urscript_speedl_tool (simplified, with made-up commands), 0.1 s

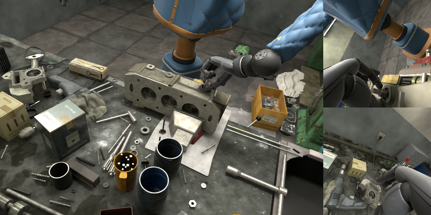R -236 280 800, 0 100 0, -87 0 -49, 96, tips 17 -13 122, 29 106 123, 6 107 125, -18 107 121. L 199 466 647, -45 89 3, 35 21 -92, 10, tips 17 -28 124, 25 -65 125, 6 -44 75, -13 -40 66. Camera 647, 6 68 73, 100 -9 0

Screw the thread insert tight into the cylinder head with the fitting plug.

right: speedl(in_tool([0.000, 0.000, 0.000, 0.00, 0.00, 0.00]), a=5)
right: rq_move(0)
right: set_thumb([0.000, 0.000, 0.000])
right: set_index([0.000, 0.000, 0.000])
right: set_middle([0.000, 0.000, 0.000])
right: set_ring([0.000, 0.000, 0.000])
left: speedl(in_tool([0.005, 0.005, 0.007, -0.72, -0.44, -1.63]), a=5)
left: rq_move(231)
left: set_thumb([0.000, 0.000, 0.000])
left: set_index([0.000, 0.000, 0.000])
left: set_middle([0.000, 0.000, 0.000])
left: set_ring([0.000, 0.000, 0.000])
